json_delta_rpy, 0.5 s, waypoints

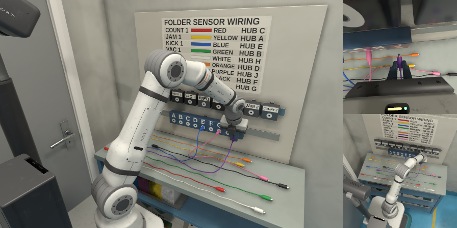R 637 -160 132, 35 4 -94, 9 -100 -1, 13. Base. Camera -228 -434 671, 73 53 -43, 58 -82 -3

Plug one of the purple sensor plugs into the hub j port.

{"arm": {"position": {"x": 13.8, "y": 0.8, "z": -1.2}, "rotation": {"roll": -0.4, "pitch": 1.0, "yaw": 0.0}, "grip": 0.00}, "base": {"forward": -0.1, "left": 0.0, "turn_left": 0.0}}
